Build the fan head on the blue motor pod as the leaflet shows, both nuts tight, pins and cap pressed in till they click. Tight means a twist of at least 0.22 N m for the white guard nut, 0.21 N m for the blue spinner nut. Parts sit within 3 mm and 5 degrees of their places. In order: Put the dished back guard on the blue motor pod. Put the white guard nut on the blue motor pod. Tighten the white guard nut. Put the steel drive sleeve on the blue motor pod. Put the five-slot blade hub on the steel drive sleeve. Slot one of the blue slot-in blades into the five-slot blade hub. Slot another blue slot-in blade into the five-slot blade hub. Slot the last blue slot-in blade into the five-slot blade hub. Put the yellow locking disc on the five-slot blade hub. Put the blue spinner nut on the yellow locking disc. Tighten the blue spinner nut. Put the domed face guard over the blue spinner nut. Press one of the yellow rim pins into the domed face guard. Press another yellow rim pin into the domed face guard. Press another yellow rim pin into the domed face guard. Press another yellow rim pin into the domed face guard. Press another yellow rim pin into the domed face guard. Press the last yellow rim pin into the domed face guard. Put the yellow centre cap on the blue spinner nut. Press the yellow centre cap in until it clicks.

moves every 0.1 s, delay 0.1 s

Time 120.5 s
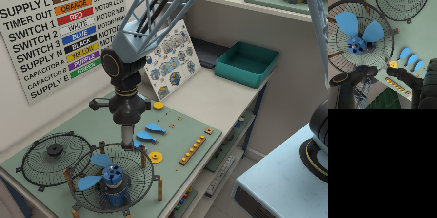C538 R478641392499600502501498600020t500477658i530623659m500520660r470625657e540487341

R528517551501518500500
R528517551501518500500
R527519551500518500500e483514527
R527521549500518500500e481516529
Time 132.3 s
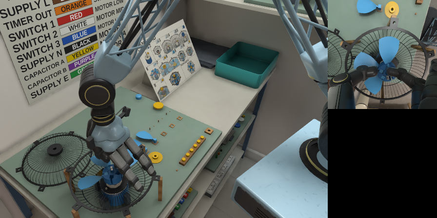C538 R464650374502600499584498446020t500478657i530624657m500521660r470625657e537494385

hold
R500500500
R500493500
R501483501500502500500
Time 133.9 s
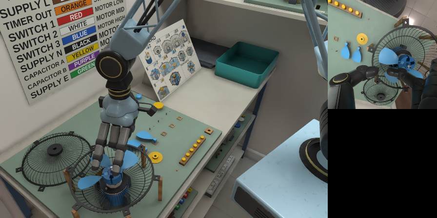C538 R473641389499600497464497407020t500477657i530624657m500520660r470625657e547485375

R511504517500544500500
R511504518500544500500
R511505518500544500500
R510505517500543500500
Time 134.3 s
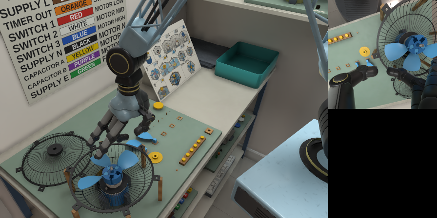C538 R478643397497600498414497449020t500477657i530624657m500520660r470625657e546484372

R510504517501543500500
R510504518501544500500
R511504517500544500500
R511505517500544500500e490504489
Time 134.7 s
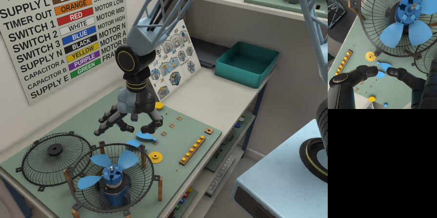C538 R482645405497600500402497521020t500477657i530624657m500520660r470625657e544485368

R511504517500544500500e489505487
R510504517500544500500e489506489
R510504518500544499500e489506491
R510505518501544499500
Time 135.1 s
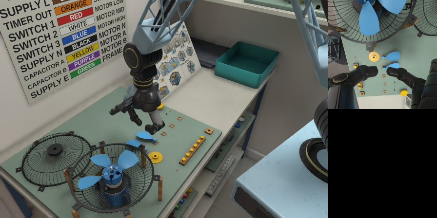C538 R486647412497600501430497571020t500477657i530624657m500520660r470625657e540487364

R510505517501544500500
R511505517501544500500
R511508518500543500500
R509512517500542500500
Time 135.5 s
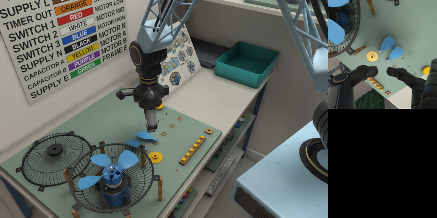C538 R490649419499600502489498599020t500477657i530624657m500520660r470625657e535490361

R509520516501539500500
R508528514501534500500e471523501
R506535510500525500500
R503537506500515500500
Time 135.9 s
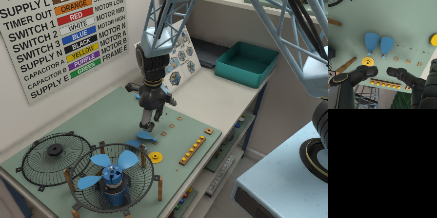C538 R494657426500600502546498589020t500477657i530624657m500520660r470625657e525498361

R502530503501507500500
R501520501
R500510499
hold
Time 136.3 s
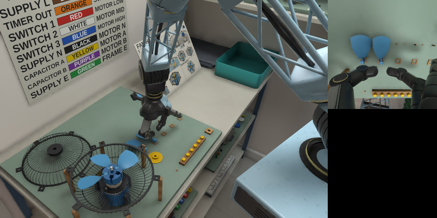C538 R495670428501600502558498581020t500477657i530624657m500520660r470625657e517506365

hold
hold
hold
R500505500
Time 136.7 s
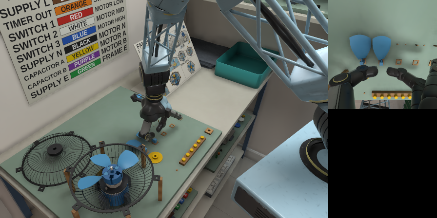C538 R495671428501600502558498581020t500477657i530624657m500520660r470625657e517506366

R500510500
R500514500
R500513501
R501512500
